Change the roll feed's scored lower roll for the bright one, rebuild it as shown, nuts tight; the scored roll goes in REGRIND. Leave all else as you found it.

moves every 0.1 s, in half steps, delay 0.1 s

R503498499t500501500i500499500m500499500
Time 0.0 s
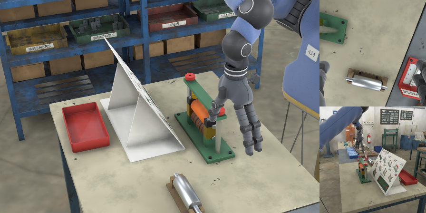C532 R544704538500600500552500415152t500408677i515590678m485590678e525595646

R503494499t500509500i500491500m500491500
R504488499t500512500i500488500m500488500e513486500
R504482499t500511499i500489499m500489499e520476503
R504480499t500508499i500490499m500490499e520476503
R502486501t500507500i500489500m500489500e515484501
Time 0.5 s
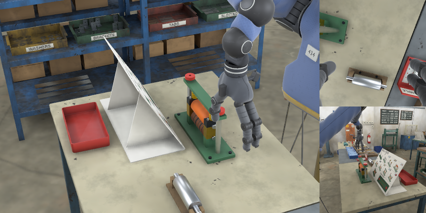C532 R544701538500600500552500415131t500422676i515575678m485575678e529590647

Rt500506500i500488500m500488500
Rt500506500i500488500m500488500
Rt500507500i500488500m500488500
R504498499t500508500i500488500m500488500
Rt500508500i500488500m500488500
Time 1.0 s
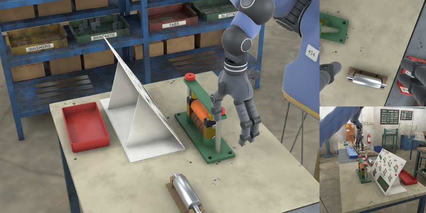C532 R544700538500600500552500415102t500433677i515557678m485557678e530589647

Rt500509500i500488500m500488500
R507496498t500509500i500488500m500488500
Rt500510500i500488500m500488500
Rt500510500i500488500m500488500
Rt500510500i500495500m500495500
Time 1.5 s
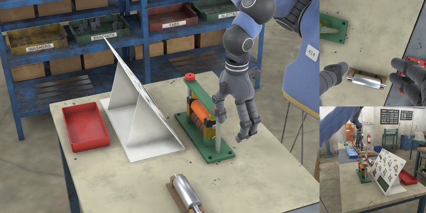C532 R544700538500600500552500415067t500449677i515538678m485538678e530589647

Rt500512500i500495500m500495500
Rt500512500
Rt500503500i500499500m500499500
Rt500506499i500493499m500493499 B496507498
Rt500503500i500499500m500499500 B489520494
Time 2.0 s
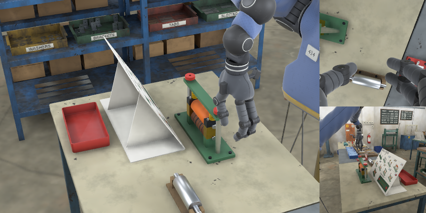C532 R545700537501600500551500414050t500460676i515532678m485532678e531589646

Rt500507499i500495499m500495499 B483533490
Rt500517496i500490497m500490497 B479541488
Rt500502500i500502500m500502500 B478542488
B481536490
B487525493
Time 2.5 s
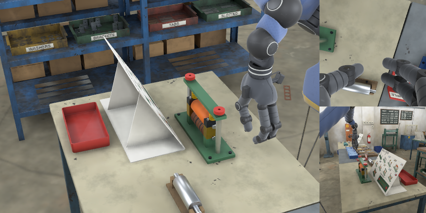C532 R560700530500600501548501412041t500468676i515531677m485531677e550589640

hold
hold
R498498506
hold
hold
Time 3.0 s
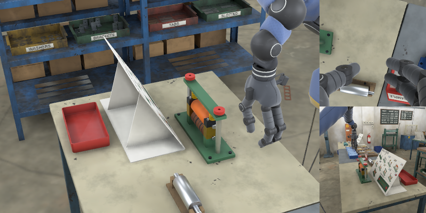C532 R561700530500600500548500412046t500465676i515533678m485533678e552589640

hold
hold
hold
hold
hold
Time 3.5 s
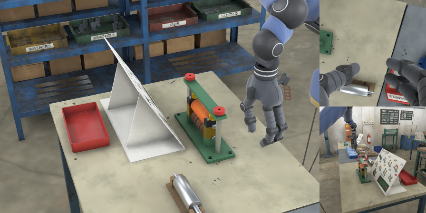C532 R561700530500600500548500412046t500465676i515533678m485533678e552589640

E499498
E494488
E488475
E486471
hold
hold
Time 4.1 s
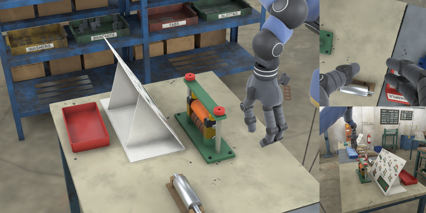C532 R561700530500600500548500412046t500465676i515533678m485533678e552589640

hold
hold
hold
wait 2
R488498497503502503500
R470498495505504507500
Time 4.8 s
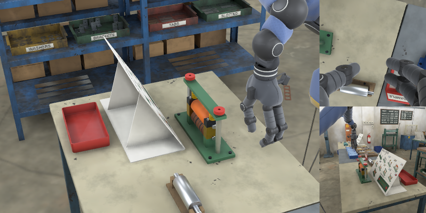C532 R560700530499600501547501412046t500465676i515534678m485534678e553589639

R447498490509506514500
R423498489514510522500e550484442
R409496486515512526500e578472427
R401496486514512528500e580482420
R396494487514512528500e564504416
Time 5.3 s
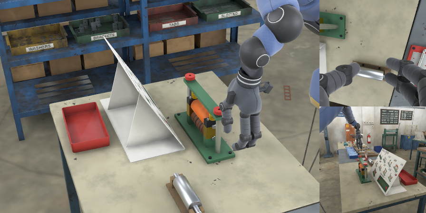C532 R538700527482598513537519409046t500465676i515534678m485534678e568584624

R394496488514512530500e550522413
R394498488513510532500e545534410
R396500487513510532500e541544409
R403498486513510532500e530554414
R412496488512508529500e506566428
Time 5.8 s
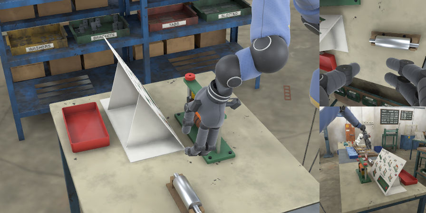C532 R508699524461588528520538410046t500465676i515534678m485534678e578593602

R434498493507506522500e493560449
R458500497505504515500e491546467
R482496500e492528480
hold
hold
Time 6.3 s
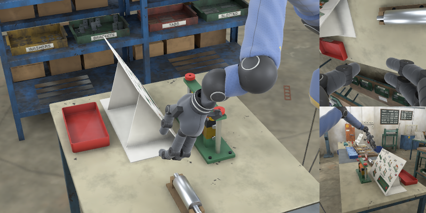C532 R498699522453582533513543411046t500465676i515534678m485534678e577602595

hold
hold
hold
R500498502
hold
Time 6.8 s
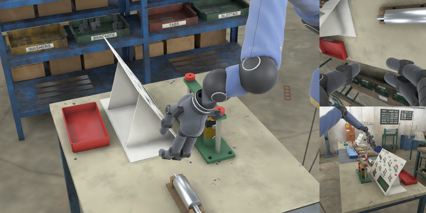C532 R497699523452582533513543411046t500465676i515534678m485534678e577602595

hold
hold
R510498510498500498500
R519496523497498493500
R533494544494496488500
